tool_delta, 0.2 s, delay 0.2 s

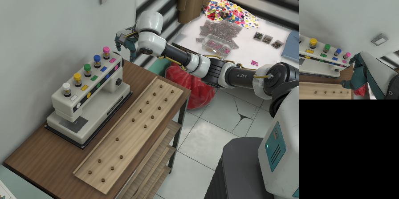R -27 887 1009, -1 100 1, -65 -1 76, 39, tips 15 9 124, 15 84 125, 6 44 74, -10 41 64, -21 38 59. Base. Camera 1207, 5 75 66, 100 -7 0

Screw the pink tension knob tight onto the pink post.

R511458495501500497501t499500501i500500500m501500500r500499501l500500500 B500500500
